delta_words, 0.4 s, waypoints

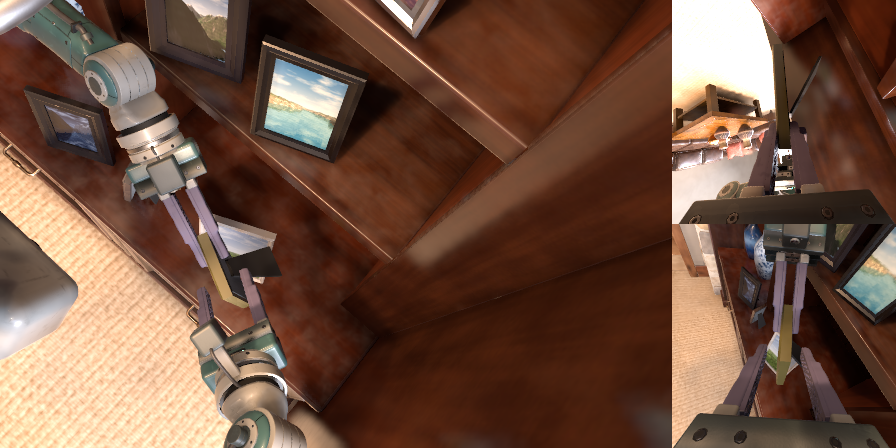R -24 653 113, -21 65 73, 89 -18 42, 45. L -45 656 159, 44 55 -71, 89 -18 41, 14. Camera 1048, 16 94 29, 99 -17 0

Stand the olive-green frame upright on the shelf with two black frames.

R right 11 up 37 near 47 cw 1 tipright 1 L right 5 up 7 away 4 tipnear 2 ccw 3 tipleft 1 close 14
